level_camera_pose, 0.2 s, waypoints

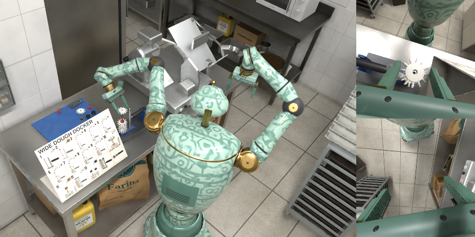R 417 1039 1256, 0 100 0, -91 0 41, 110. L -170 1292 1329, 53 75 -41, -60 -1 -80, 57. Base. Camera 1498, 8 71 70, 99 -11 0
R604760564500600500409500541110 L457823582553575459440499420057 B500500500

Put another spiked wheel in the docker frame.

L457825582553575459440499420053
